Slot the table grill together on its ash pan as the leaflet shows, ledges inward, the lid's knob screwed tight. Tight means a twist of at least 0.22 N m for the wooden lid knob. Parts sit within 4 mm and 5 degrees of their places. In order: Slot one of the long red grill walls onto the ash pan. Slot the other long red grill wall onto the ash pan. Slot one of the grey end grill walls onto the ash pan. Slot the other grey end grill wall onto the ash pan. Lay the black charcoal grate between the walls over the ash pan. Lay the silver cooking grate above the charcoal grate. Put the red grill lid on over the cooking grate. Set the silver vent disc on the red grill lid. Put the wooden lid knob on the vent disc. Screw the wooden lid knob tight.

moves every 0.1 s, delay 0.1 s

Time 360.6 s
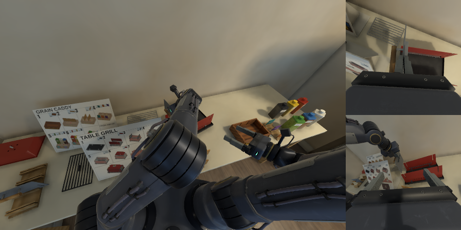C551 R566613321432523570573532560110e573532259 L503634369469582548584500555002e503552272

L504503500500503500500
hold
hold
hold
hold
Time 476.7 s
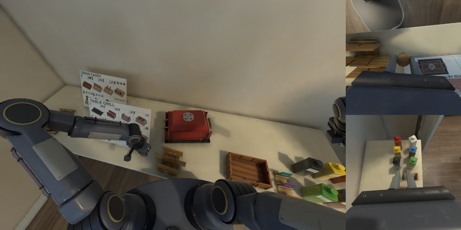C551 R651599295561579490485499401017e577537231 L459674319500600500409500541034e404563296

hold
hold
hold
hold
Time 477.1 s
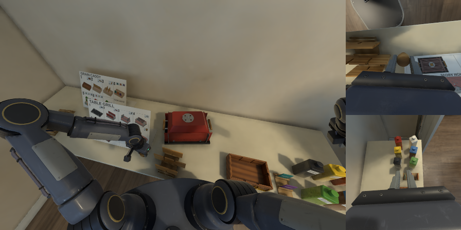C551 R651599295561579491485500401017e578537234 L459673320500600501409500541034e405563299

hold
hold
L500498499
L501495500500497500500
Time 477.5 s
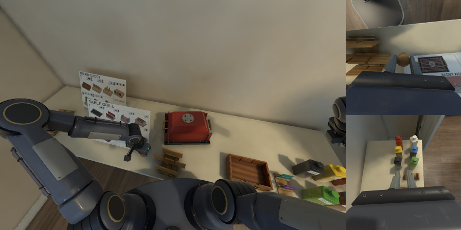C551 R651599295561579490485500401017e578537234 L459674320500600500409500541034e404563298

L503489502500493500500
L507478504500487500500
L510468507500482500500
L515464510500477500500
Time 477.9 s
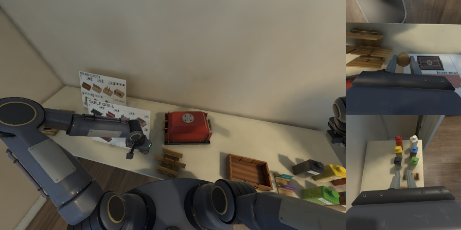C551 R651599295561579490485500401017e578537234 L461667321500600500404500527034e406560296

L520463514500473500500
L525468518500473500500e516492503
L531474522500472500500
L534480524500472500500
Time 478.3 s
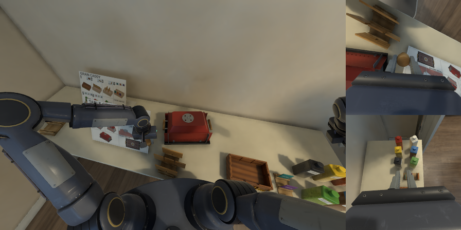C551 R651599295561579490485500401017e577537234 L471652329500600500401500487034e412553294

L536483526500473500500
L538484527500473499500
L538484527501472500500e531505520
L537484527501472500500
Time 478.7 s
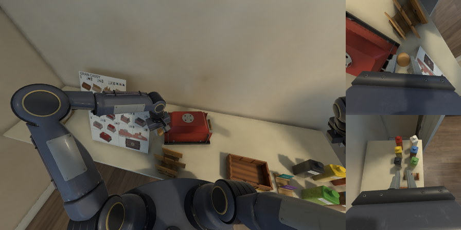C551 R651599295561579490485500401017e577537234 L487645340500600499414500448034e424554302

L536484527501473500500
L537483528501472500500
L537484527501472500500
L538484527500472499500
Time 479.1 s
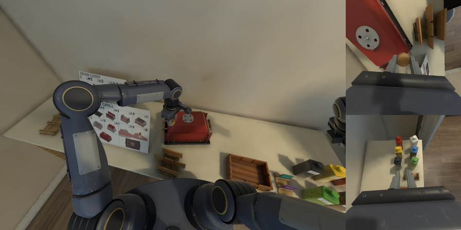C551 R651599295561579490485500401017e577537234 L503638353500600500444500417034e439556309

L536485526501473499500e539513512
L534489524501473500500e539516511
L530496522501475500500e538518510
L525506518501479500500
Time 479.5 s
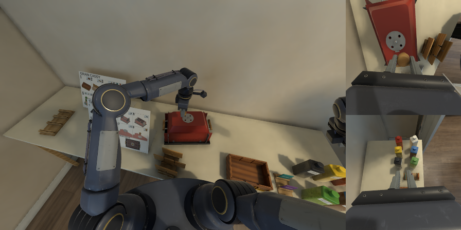C551 R651599295561579490485500401017e577537233 L519633364500600500482499402034e457562315

L517514513501485500500
L510515507501491499500
L504512503500496499500
L500506500500499500500
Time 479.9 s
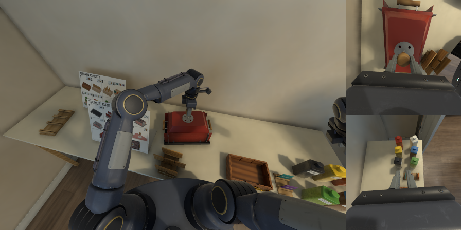C551 R651599295561579490485500401017e577537233 L526638370500600500502500400034e467569317

hold
hold
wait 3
L498499498
hold
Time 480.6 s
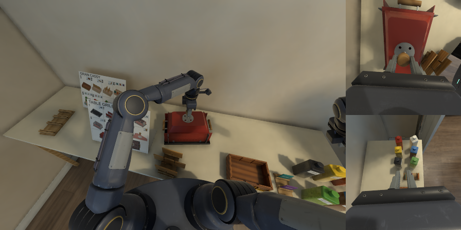C551 R651599295561579490485500401017e577537233 L526639370500600500502500400034e468570318

hold
L499499499
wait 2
L499500498
L500501497
L500502496
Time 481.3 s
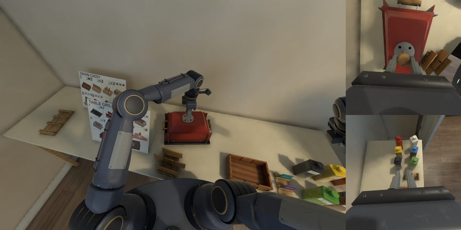C551 R651599295561579490485500401017e577537233 L526639369500600500502500400034e468570318

L500504496
L499505498
L499505499
L499505499
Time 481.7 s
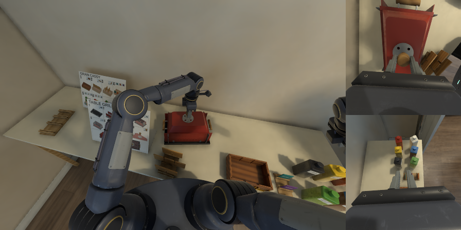C551 R651599295561579490485500401017e577537233 L526641369500600500502500400034e468570318

L499504499
L499504499
L499504499
L499504499
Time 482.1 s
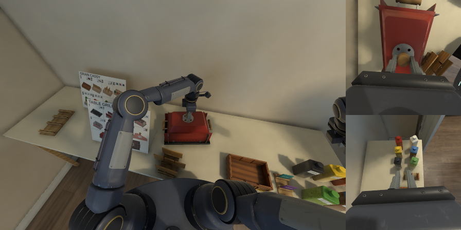C551 R651599295561579490485500401017e577537233 L526644369500600500502500400034e468570318

L499499499
hold
hold
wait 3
L499499499500523500500
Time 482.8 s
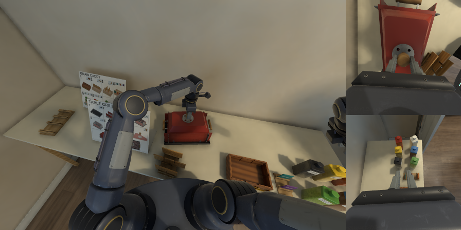C551 R651599295561579490485500401017e577537233 L526644369500600500502500400034e468570318

L499500499500545500500
L499500499500553500500
L499500499500553500500e493508506
L499500499500555500500
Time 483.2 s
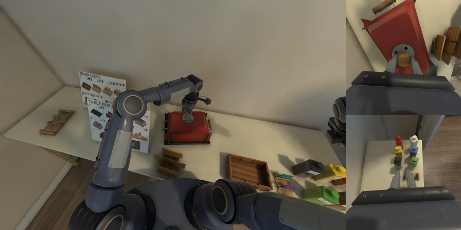C551 R651599295561579490485500401017e577537233 L526644369500600500443500418034e466572320

L499500499500555500500
L499500499500554500500
L499500499500553500500e495509505
L499500499500553500500
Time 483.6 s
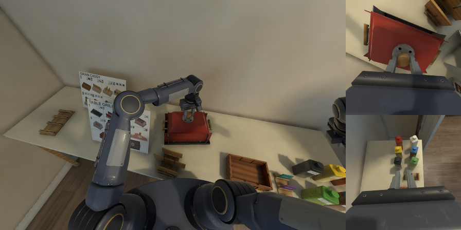C551 R651599295561579490485500401017e577537234 L526645369500600500401500485034e464575322

L499500499500554500500
L499500499500553500500
L499500499500554500500e497508504
L499500499500554500500
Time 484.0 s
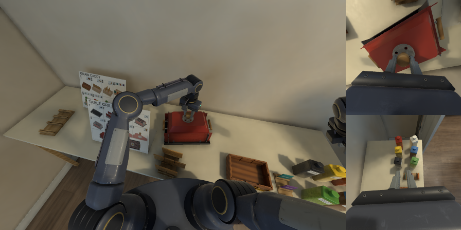C551 R651599295561579490485500401017e577537233 L526644369500600500421500561034e462577323

L499500499500554500500
L499500499500553500500e498509504
L499500499500553500500
L499500499500553500500
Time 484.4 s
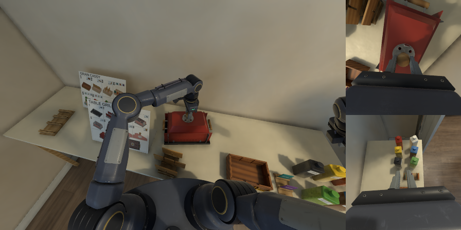C551 R651599295561579490485500401017e577537233 L526644369500600500490500599034e461580325

L499500499500554500500
L499500499500554500500e497508503
L499500499500554500500
L499500499500554500500
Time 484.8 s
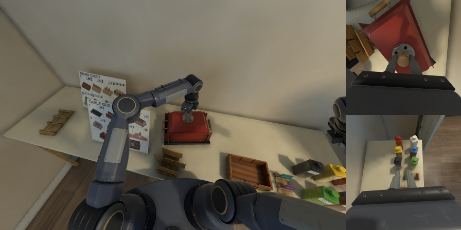C551 R651599295561579490485500401017e577537233 L526644369500600500564500577034e460583326

L499500499501554500500e499507503
L499500499501555500500
L499500499500553500500
L499500499500554500500e499507502
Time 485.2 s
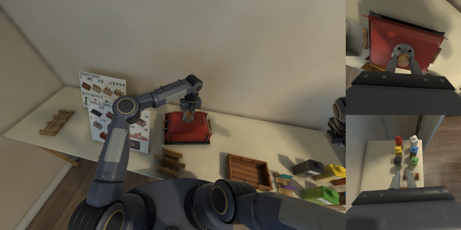C551 R651599295561579490485500401017e577537233 L526644369500600500600500507034e459586327

L499499498500551500500
L499499499500532500500
L499499499500511500500
hold
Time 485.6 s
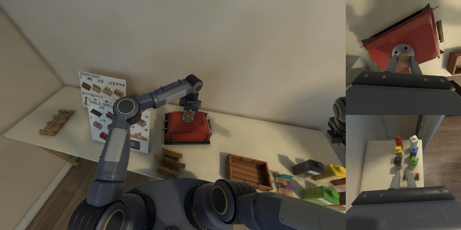C551 R651599295561579490485500401017e577537233 L526644369500600500587500450034e459588328

hold
L499499499500500500511
hold
hold
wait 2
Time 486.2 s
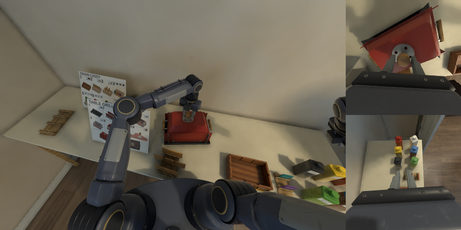C551 R651599295561579490485500401017e577537233 L526644369500600500587500450045e459588328

hold
L499500498500496500500
L499500498500479500500
L499499499501460500500e500498499
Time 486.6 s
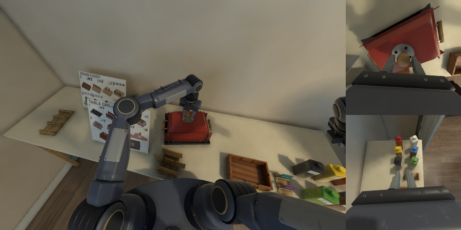C551 R651599295561579490485500401017e577537233 L526645369500600500590500456045e459588328

L499498499501450500500
L499499499500449499500
L499499499500448499500
L499499499500449500500e502497499
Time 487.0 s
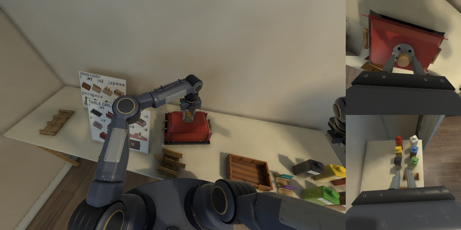C551 R651599295561579490485500401017e577537233 L526644369500600500596500527045e459586327

L500499499500449500500
L499500499500449500500
L499499499500449500500
L499498498500450500500e502496498
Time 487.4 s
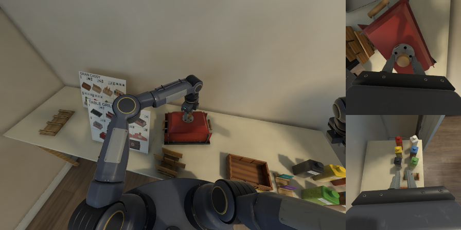C551 R651599295561579490485500401017e577537233 L526645369500600500551500586045e460583326

L499499499500448500500
L499500499500449500500
L499499499500448499500
L499499498500448499500e502496499
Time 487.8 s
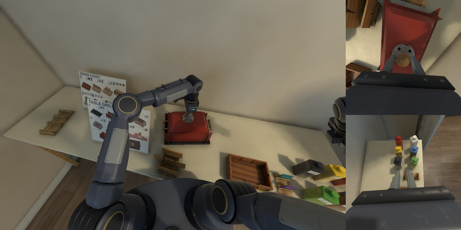C551 R651599295561579490485500401017e577537233 L526645369500600500476500597045e461581325

L499499499500449500500
L499499499500449500500
L499499499500449500500
L499499498500449500500e503495497
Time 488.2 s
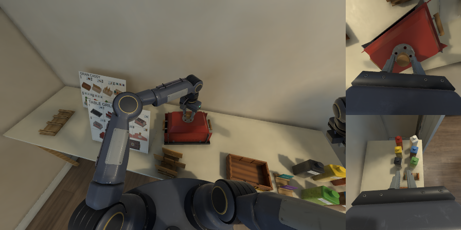C551 R651599295561579490485500401017e577537233 L526645369500600500415500553045e462578324

L499499499500449500500
L499499499500448500500
L499499499500448500500
L500499499500449499500e503495497
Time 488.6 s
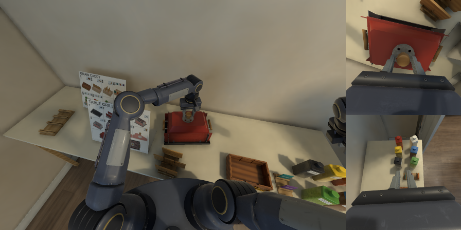C551 R651599295561579490485500401017e577537233 L526645369500600500402500479045e464575322

L499499499501448499500
L499499499500449500500
L499499499500448500500e505496496
L499499499500449500500
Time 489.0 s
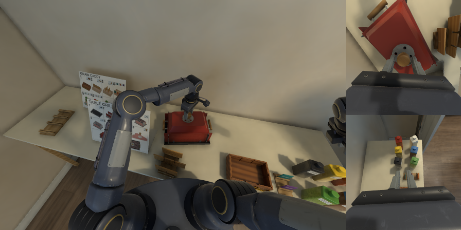C551 R651599295561579490485500401017e577537233 L526645369500600500445500417045e466573320

L499499498500449500500
L499499498500452500500
L499499499500470500500
L499499499501490500500
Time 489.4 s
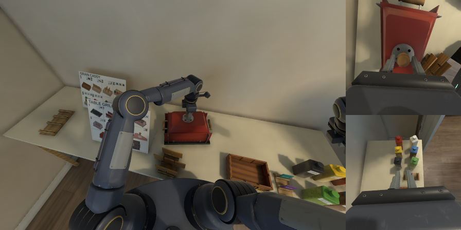C551 R651599295561579490485500401017e577537233 L526645369500600500513500401045e468570318

hold
L499499499500501500460
L499499499500501500460
L499499499500500500460
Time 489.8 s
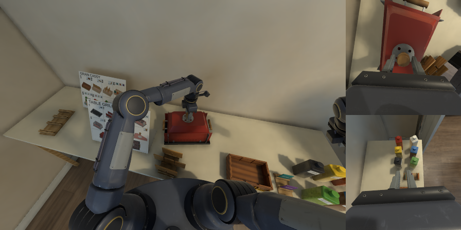C551 R651599295561579490485500401017e577537233 L526644369500600500516500401045e468569318

hold
hold
hold
hold
hold
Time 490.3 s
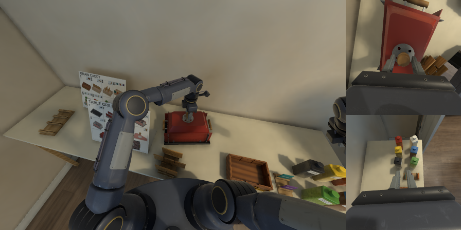C551 R651599295561579490485500401017e577537233 L526644369500600500517500401043e468569318

L500500499500500499464
hold
L500500499500504500500
L499500499500522500500e496505504
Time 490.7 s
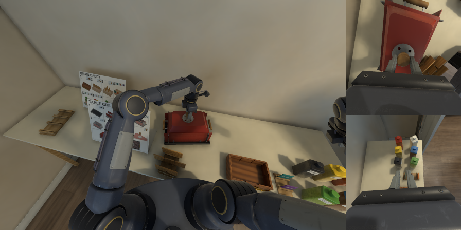C551 R651599295561579490485500401017e577537233 L526644369500600500516500401034e468569318

L499500499500541500500
L499500499500551500500
L499500499500551500500
L499500499500553500500e493509507
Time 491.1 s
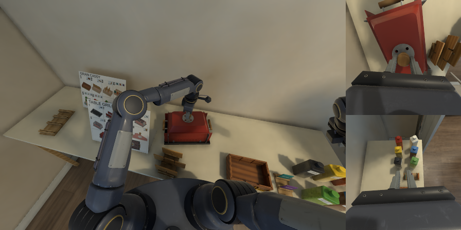C551 R651599295561579490485500401017e577537233 L526644369500600500457500409034e467571319

L499500499500553500500
L499500498500552500500
L499500498500553500500
L499500498500553500500
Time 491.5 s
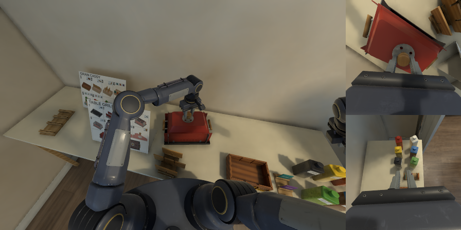C551 R651599295561579490485500401017e577537233 L526645369500600501406500466034e464574321

L499500499500552500500e496510505
L499500499500552500500
L499500499500552500500
L499500499500553501500
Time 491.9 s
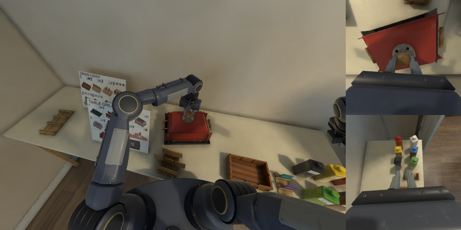C551 R651599295561579490485500401017e577537233 L526644369500600501409500542034e462577323

L499500499500553501500e498509505
L499500499500553500500
L499500499500552500500
L498500499500552500500
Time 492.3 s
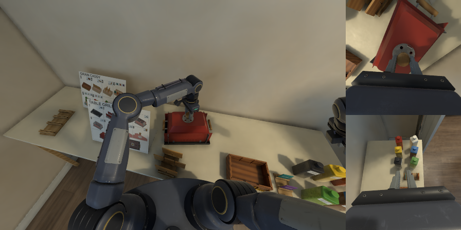C551 R651599295561579490485500401017e577537233 L526645369500600500466500594034e461581325

L498500499500552500500e498508503
L499500499501552500500
L499500499500551500500
L499500499500553500500e499507503
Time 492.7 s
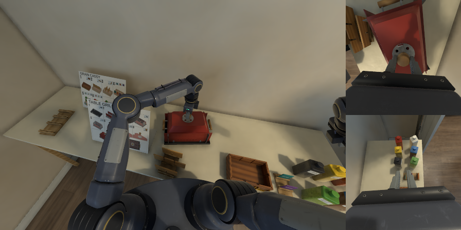C551 R651599295561579490485500401017e577537233 L526645369500600500542500591034e460583326

L499500499501552500500
L499500499500552500500
L499500499500552500500e499507502
L499500499500553500500
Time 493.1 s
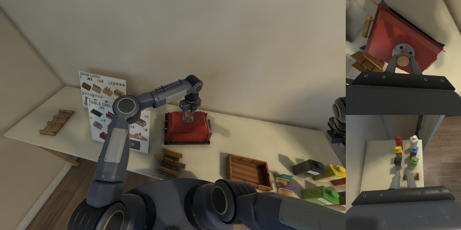C551 R651599295561579490485500401017e577537233 L526645369500600500594500534034e460585327

L499500499500548500500
L499500499500531500500
hold
hold
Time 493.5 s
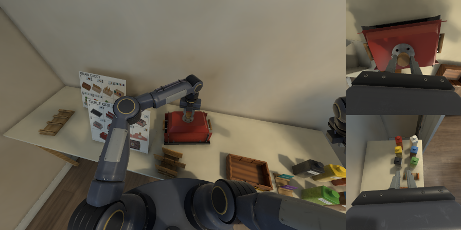C551 R651599295561579490485500401017e577537233 L526645369500600500598500479034e459587327

hold
L499499499500500500511
hold
hold
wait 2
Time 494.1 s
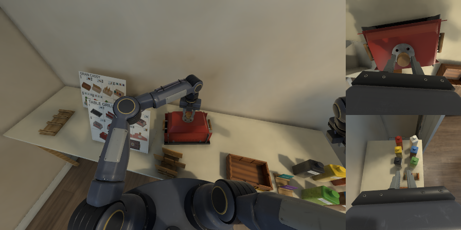C551 R651599295561579490485500401017e577537233 L526645369500600500598500479045e459587327

hold
L499499499501488500500e499502501
L499499499501467500500
L499500499500453499500
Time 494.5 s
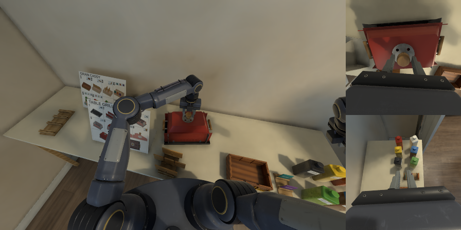C551 R651599295561579490485500401017e577537233 L526645369500600500600500492045e459587327

L500499499500449499500
L499499499500449500500e504497499
L499499499500447500500
L499500499500448500500
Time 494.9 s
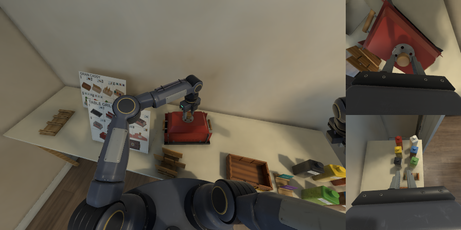C551 R651599295561579490485500401017e577537233 L526645369500600500577500563045e460585327

L500499498500448500500
L499499498500448500500e502496498
L499499499500448500500
L499499499500448500500
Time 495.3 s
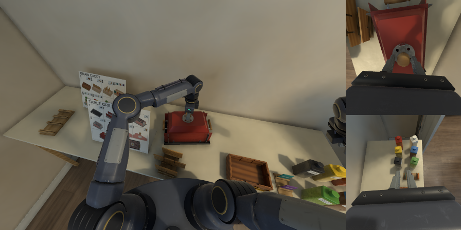C551 R651599295561579490485500401017e577537233 L526645369500600500510500599045e460582326

L499499499500447500500e502496498
L499499499500448499500
L498499499500447500500
L499498499500447500500
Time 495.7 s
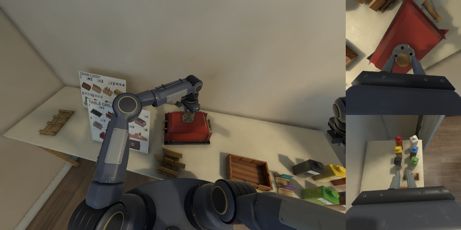C551 R651599295561579490485500401017e577537233 L526645369500600500437500578045e461580325

L500499499500448500500
L499499499500447500500e503496497
L499499499501448500500
L499500499500448500500
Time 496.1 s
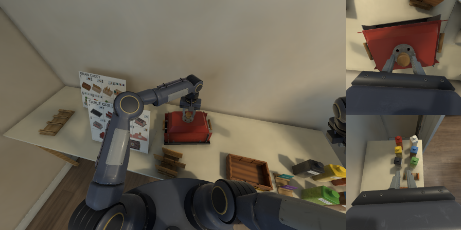C551 R651599295561579490485500401017e577537233 L526645369500600500401500510045e463577323

L499499498500448499500
L499499498500447499500e502494497
L499499499500448500500
L499499499500448500500
